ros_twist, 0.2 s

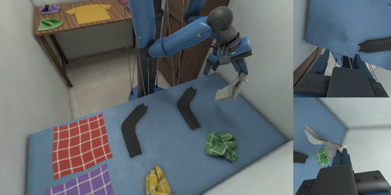R 497 -7 1077, 57 39 -72, 60 40 69, 6. L 316 143 867, 0 0 -100, -2 -100 0, 68. Base. Camera 612 -556 1444, -48 37 -79, 58 81 2

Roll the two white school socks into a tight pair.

right_twist: {linear: {x: 0.008, y: -0.063, z: 0.147}, angular: {x: 0.19, y: -0.26, z: 0.31}}
right_gripper: {position: 0.005}
left_twist: {linear: {x: 0.000, y: 0.000, z: 0.000}, angular: {x: 0.00, y: 0.00, z: 0.00}}
left_gripper: {position: 0.068}
cmd_vel: {linear: {x: 0.000, y: 0.000}, angular: {z: 0.00}}
